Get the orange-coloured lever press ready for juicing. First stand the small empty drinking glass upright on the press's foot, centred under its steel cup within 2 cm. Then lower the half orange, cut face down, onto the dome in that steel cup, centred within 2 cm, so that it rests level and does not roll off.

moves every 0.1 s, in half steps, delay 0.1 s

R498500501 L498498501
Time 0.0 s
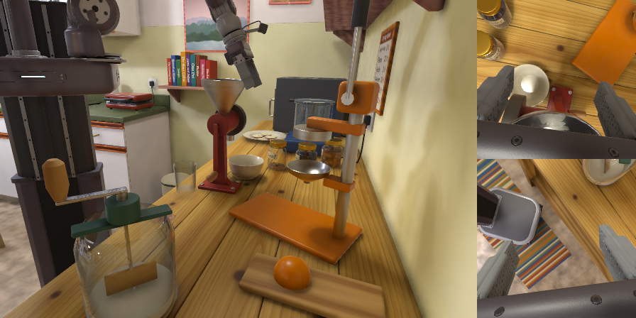C518 R381515341538590522570488430094e341404361 L511514466542590488473500404094e447410450

L497500497500506500500
L493498490502516501500
L492496480505530503500
L493494469508544506500
L490494461511556507500
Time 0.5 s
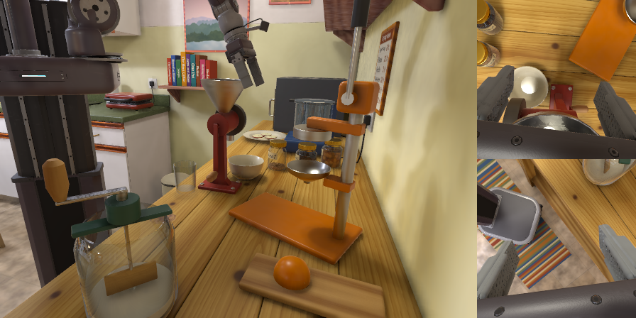C518 R381514341538590522570488430094e341404361 L511513462538591484457502410094e447409449

L488496453511562507500
L481502451511564509500
L475506451512566511500
L469510451512566511500
L463514453510564514500
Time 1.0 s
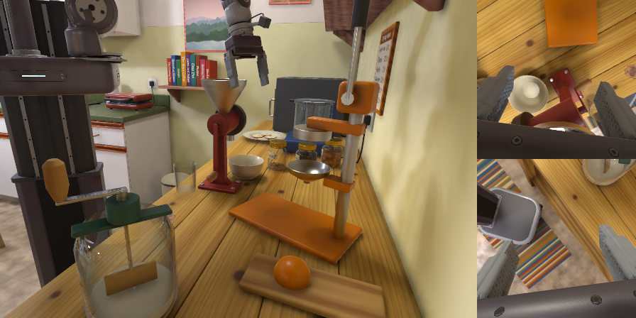C518 R381514341538590522570488430094e341404361 L507513449517596478413505451094e450409445

L457518454511564516500
L454522457510564514500
L451528461509564516500
L448530466507564517500
L448534472507564517500
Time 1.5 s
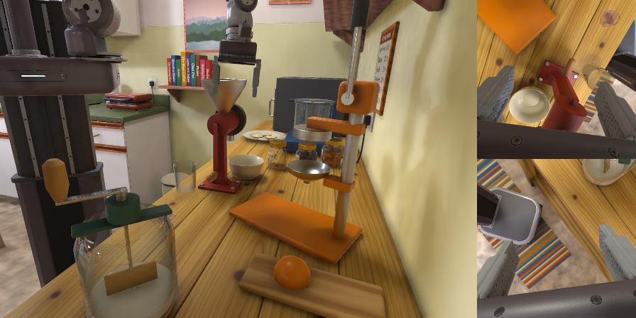C518 R381514341538590522570488430094e341404361 L495519437491599486401493511094e454410438

L444536475508564519500
L444538479506564519500
L445540483505564517500
L446544487506562519500
L447544491504562522500
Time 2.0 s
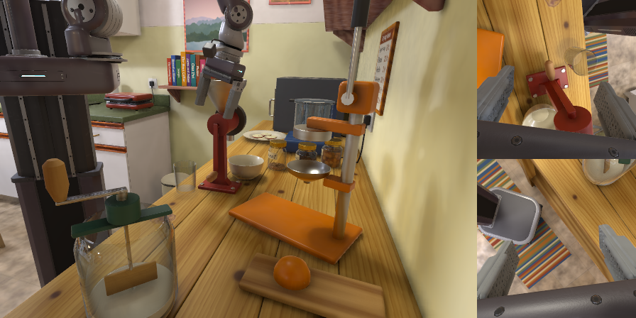C518 R381514341538590522570488430094e341404361 L481529430471596505428475565094e460415429

L448542495502564522500
L449542498502562520500
L452542502504562522500
L456542505504562522500
L459540510502562522500
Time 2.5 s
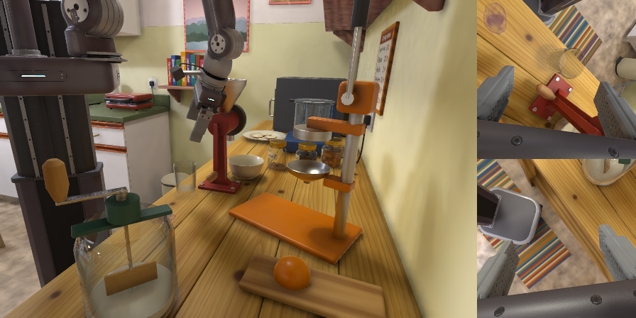C518 R381514341538590522570488430094e341404361 L468541429461587530485462591094e467425418

L464538513503562524500
L467538516505562524500
L472536519505562524500
L477534521505562524500
L480532523505562524500
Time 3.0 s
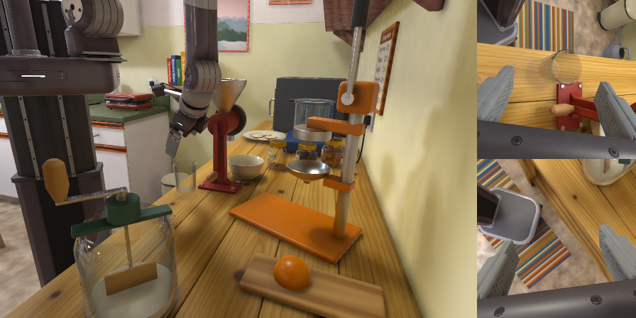C518 R381514341537590522570488430094e341404362 L459552433468577555548463580094e470438405

L482530524505562524500
L485528525507562523500
L487526525507562523500
L488524522507562523500
L492522521507562523500
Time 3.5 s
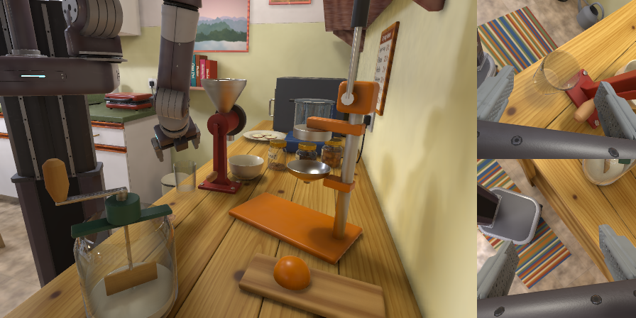C518 R381514341537590522570488430094e341404362 L456559439490567573591476535094e467451394

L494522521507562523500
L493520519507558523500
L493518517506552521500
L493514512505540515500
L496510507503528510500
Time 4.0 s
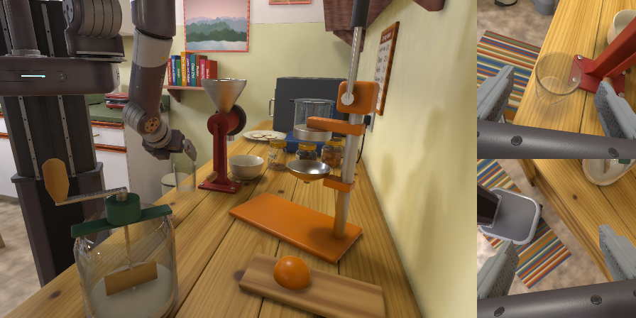C518 R381514341537590522570488430094e341404362 L454565444517563576598496481094e459462387

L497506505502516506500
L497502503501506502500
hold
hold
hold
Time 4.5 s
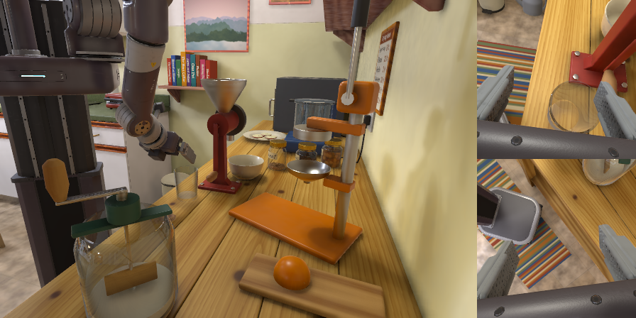C518 R381514341538590522570488430094e341404361 L454566445523563575596500471094e456465386

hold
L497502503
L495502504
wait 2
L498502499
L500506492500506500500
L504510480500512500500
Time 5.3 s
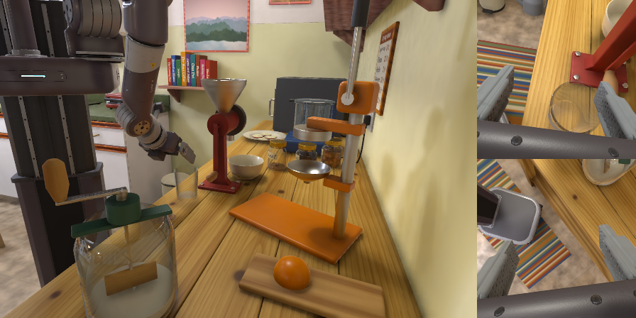C518 R381514341538590522570488430094e341404361 L454566445523563575596500471094e456465385

L508516464500518500500
L510524457500522500500
L515542466500520500500
L518558482498516501500
L516568506498510501500
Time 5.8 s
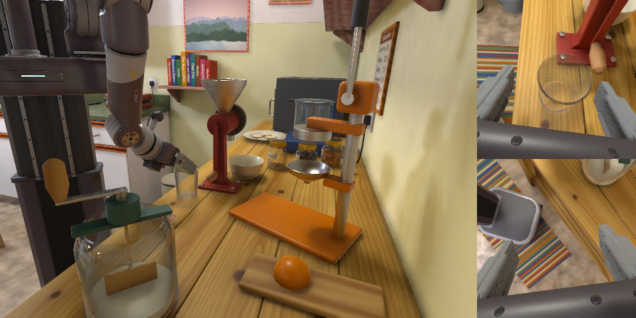C518 R381515341538590522570488430094e341404362 L457572436534562570590500456094e449471378

L513568523498504499495
L511554528
L511538528498500501494
L509526524
L508518519
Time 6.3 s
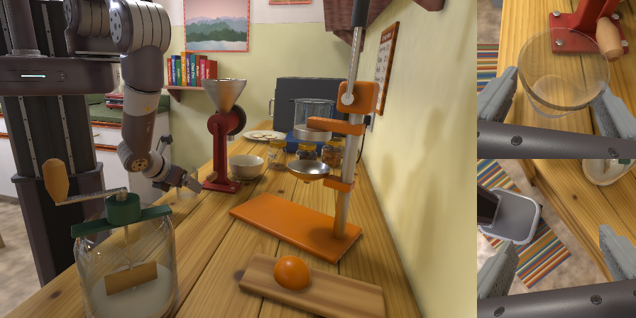C518 R381514341538590522570488430094e341404362 L462587441537563568588500452086e454486385

L503510511
hold
L496500501
L496500501499500498493
hold
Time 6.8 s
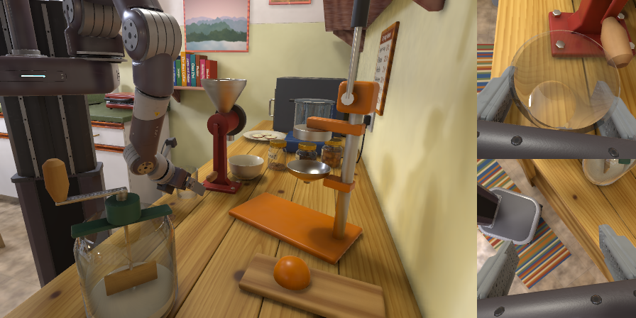C518 R381514341538590522570488430094e341404361 L463590443537563568588500452086e457488389

hold
L498500501500500500493
hold
L498502501500500500493
hold
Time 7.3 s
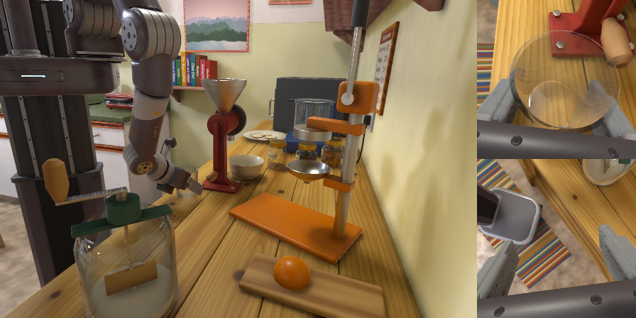C518 R381514341538590522570488430094e341404361 L463590443538563568588500452072e456488389

L498502501500500500493
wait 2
L499490498501506502500
L500478494499512502500
L506464484499518502500
L512452471499524502500
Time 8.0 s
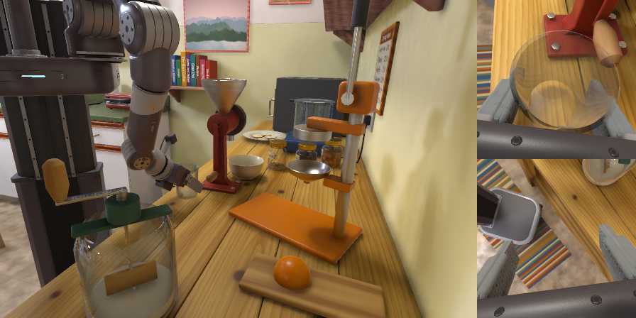C518 R381515341537590522570488430094e341404361 L464586442541564565584501446072e456486388

L524456447499526502500
L538466424498528501500
L552478417498528501500
L564486422498528501500
L573494430498528499500
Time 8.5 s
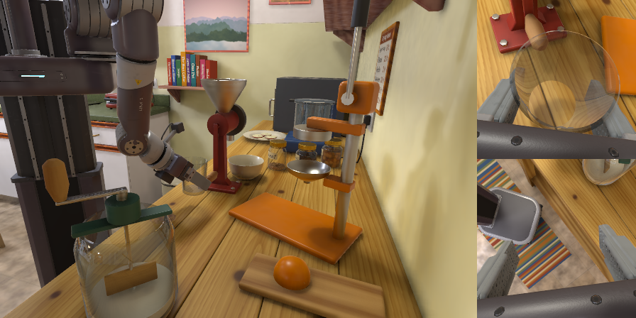C518 R381515341538590522570488430094e341404361 L474576424555566552568501427072e452473381

L579498437498530499500
L581502444498532501500
L579504451498534501500
L575506459498536499500
L567508467499536496500
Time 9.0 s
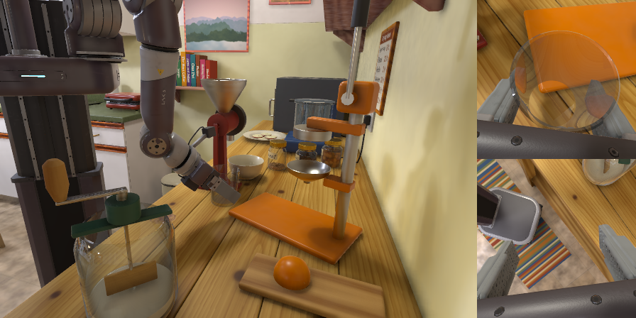C518 R381514341538590522570488430094e341404362 L497576407567567532543501410072e459469385

L563510473499534496500e524516539
Re501502502 L557512475499534496500e514518546
Re502500499 L546512480501530496500e507520544
Re503498497 L540508486500526494500e505520538
R496502501 L526506490499520496500e505516530
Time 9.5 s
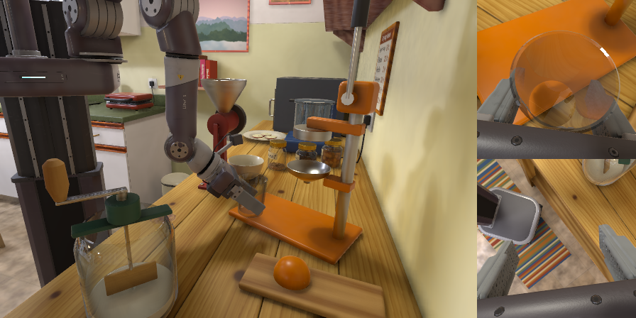C518 R381514341538590522570488430094e341404362 L513579400576564511514500401072e464473395

L515504493499514498500e502510520
L506502498
hold
hold
hold
L513506500
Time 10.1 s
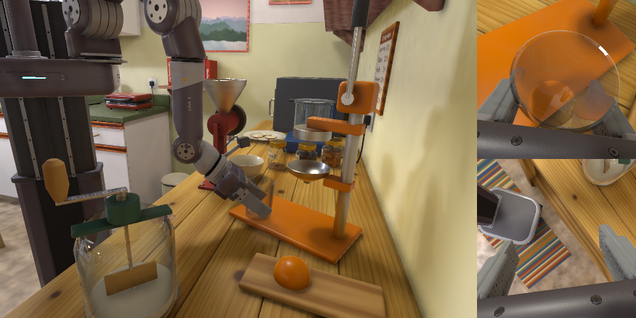C518 R381514341538590522570488430094e341404362 L517580399577563504505500400072e465475400

Re502500499 L533510498e502518514
Re502500499 L554512498e500524521
Re502500499 L566514499e510530520
L569510500
L567506501
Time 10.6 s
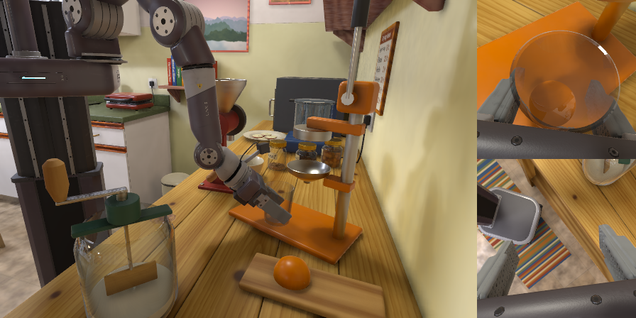C518 R381514341538590522570488430094e341404362 L530584398577563505506500400072e466480404

L561502502
L553502503
L536504502
L517508501499500498522
L503506503
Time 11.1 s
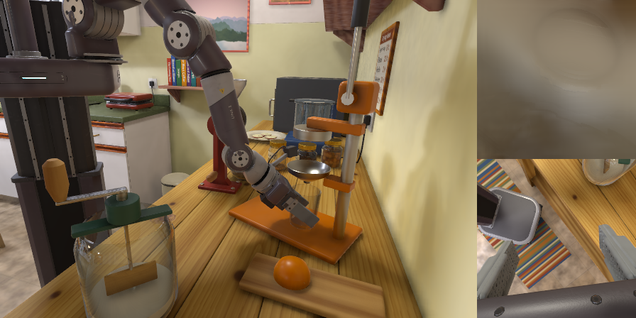C518 R381514341538590522570488430094e341404362 L545585399578563504505500400072e471486406

L497504503500500500500
hold
L498500501
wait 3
L484498501
L466496500
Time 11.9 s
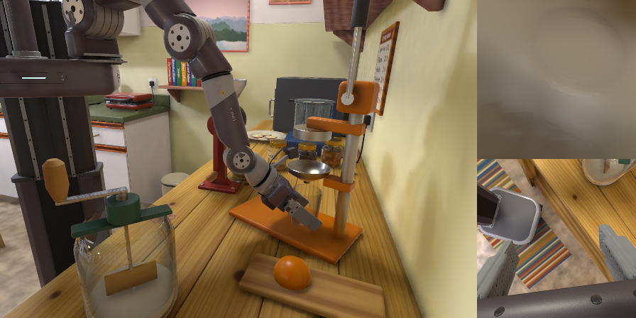C518 R381514341538590522570488430094e341404362 L545586399578563504505500400094e472487407

L446494500
L432492495
L425488487499502498500
L424482475499506496500
L438476448498514492500e449486478
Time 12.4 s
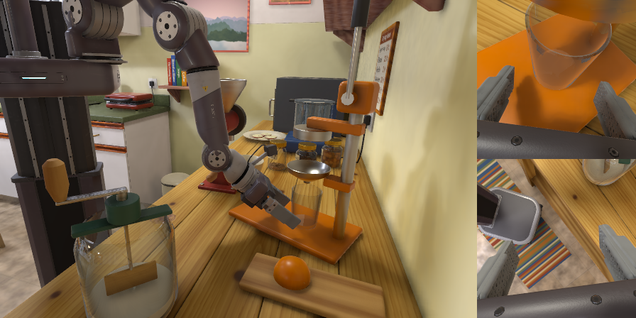C518 R381514341537590522570488430094e341404362 L531584397578563504505500400094e466482403

L456470421497520489500e438496481
L469468409496524487500e446498481
L475472403496528487500
L481480403496532487500
L484486407496532487500
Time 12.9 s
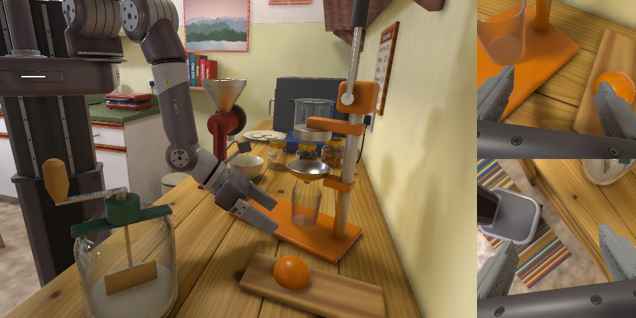C518 R381514341537590522570488430094e341404362 L519576376583554487486498401094e453479397

L485494421497528484500
Re502500499 L485498438497522484500e483534491
L488500460498514486500e483530499
Re501502502 L491498478499508490500e488522502
L493500490498506494500
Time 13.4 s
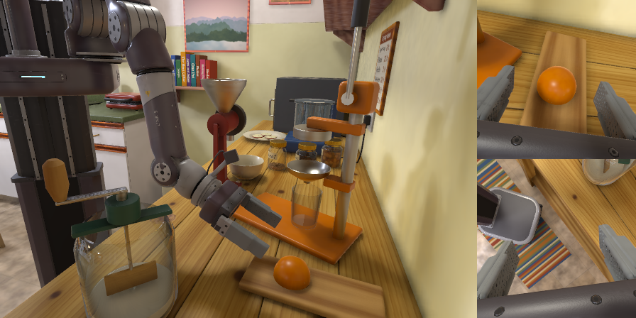C518 R381514341537590522570488430094e341404362 L516574357585543468465499406094e448485393

hold
L498500501500500500500
hold
hold
L508508500500500500497
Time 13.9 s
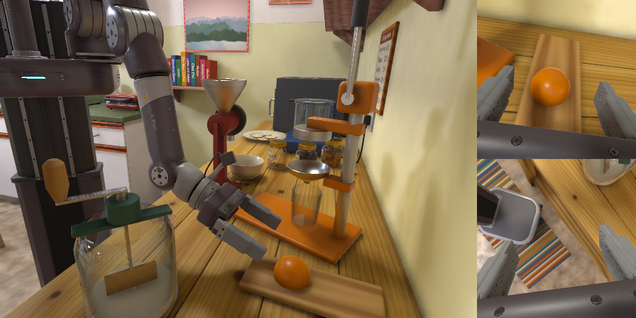C518 R381514341537590522570488430094e341404362 L515574355585541466463500407094e447487393

Re502500499 L521518494e504530507
L532530488500500500497
L542536485
L540538486500500500497
L534536488
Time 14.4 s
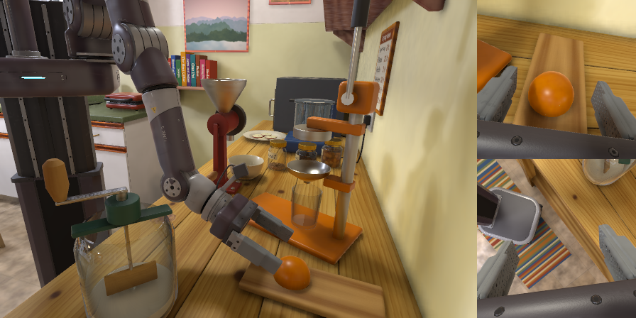C518 R381514341538590522570488430094e341404362 L523580353585541466463500407087e450495394

Re501500498 L522530491500502500497e517536495
Re503498497 L510522497e515524493
L502512499500500500497
hold
L496500501500500500497
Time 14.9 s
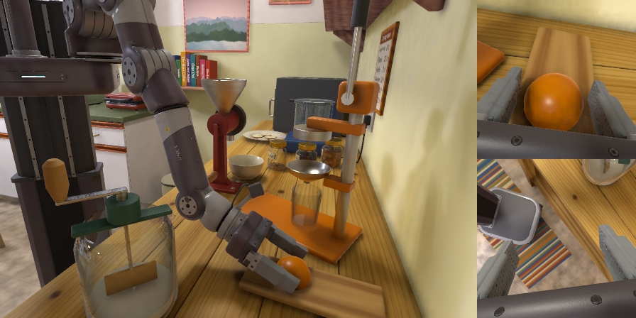C518 R381514341538590522570488430094e341404362 L529587351585541466463500407078e453504393

hold
L498500501500500500497
hold
L496500501500500500497
hold
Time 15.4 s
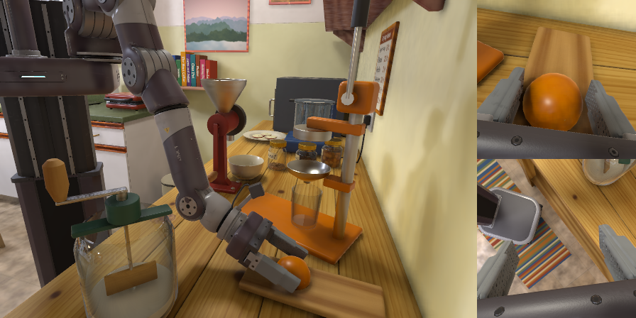C518 R381514341537590522570488430094e341404362 L529587351585541466463500407072e453504393

L499498502500500500497
hold
L498500501500500500497
hold
hold
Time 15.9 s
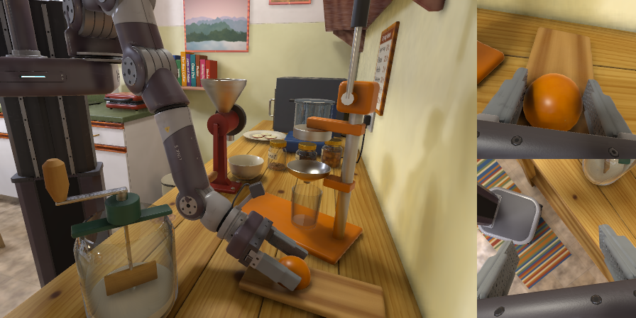C518 R381514341538590522570488430094e341404362 L529587351585541466463500407065e453504393

L497500503500500500497
hold
hold
hold
L497484503498502501497
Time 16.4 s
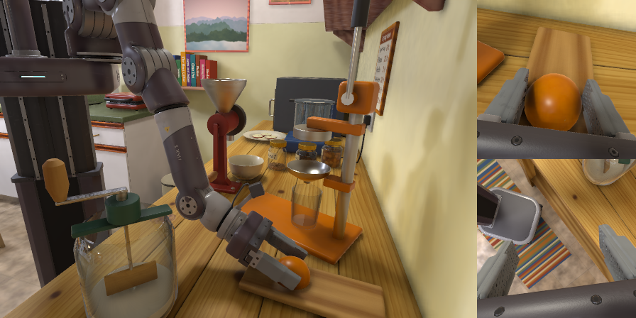C518 R381514341538590522570488430094e341404362 L529587351585541466463500407063e453503393

L497464505
L496440516500498500500
L492424530501492502500
Re502500499 L490416549501484502500e488412514
L489414566500476500500
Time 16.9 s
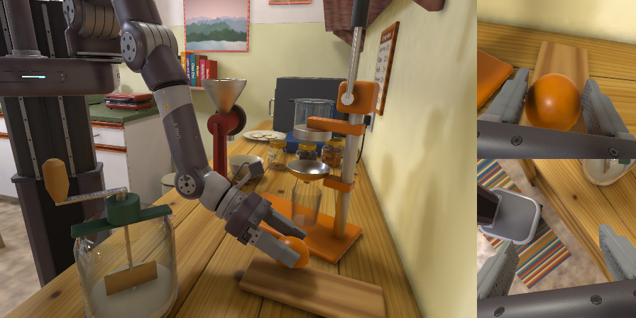C518 R381514341537590522570488430094e341404362 L528576354584542467464500407062e453490394

Re502500499 L484420580501470502500e489412512
Re502500499 L482428587501468504500e499408502
Re502500499 L481434591501466504500e506412500
Re504502499 L481440596501464504500e502424506
Re502502499 L482448593501466502500e505436509
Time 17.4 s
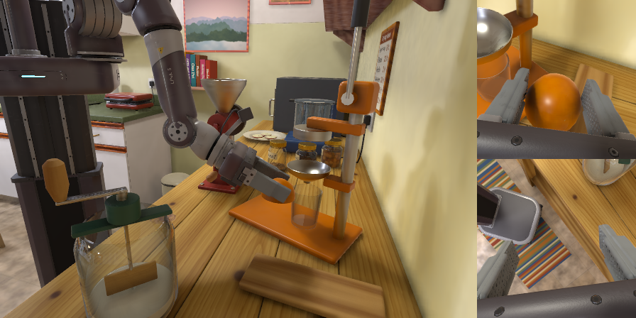C518 R381514341537590522570488430094e341404362 L523555375589545490489499401062e451465397

L486458586502470501500
L489470566502476499500
L492480544502484499500
L496490522
L496498507500496500500
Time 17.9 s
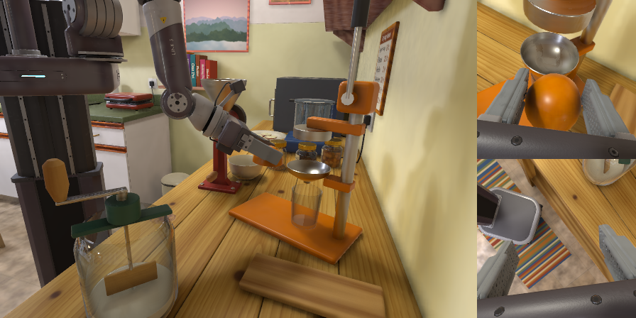C518 R381514341537590522570488430094e341404362 L520545394587547511512500401062e451453401

hold
hold
L512500505501500498500
L528504508501500496500
L543508510499500496500
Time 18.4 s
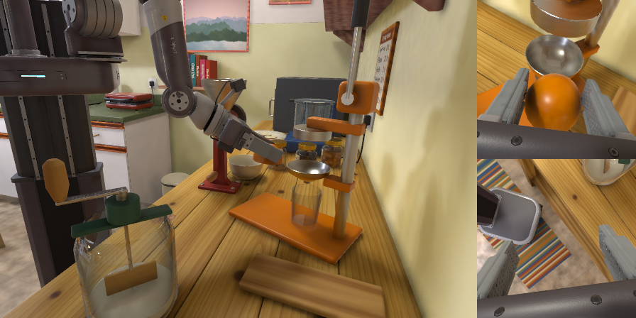C518 R381514341538590522570488430094e341404362 L521545395588547512514500401062e451453401

L558508512501500496500
L560506511500500494500
Re502500499 L555506511500500494500e519532515
Re502500499 L553504509501500496500e515532514
Re502500499 L547502509501500496500e514528512
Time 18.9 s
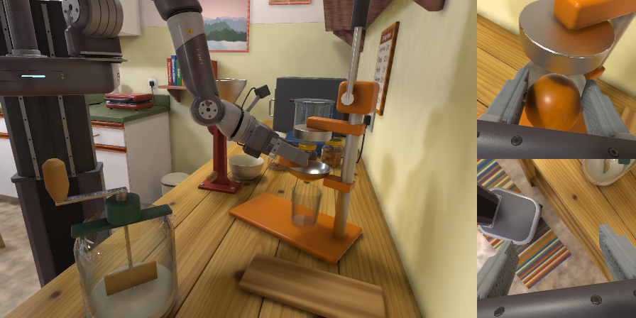C518 R381514341538590522570488430094e341404362 L536547398589543513514500401062e458460404

L529508506e511526507
Re501502502 L513514502e506526505
L502514501499500498500
L498512501
L496514501
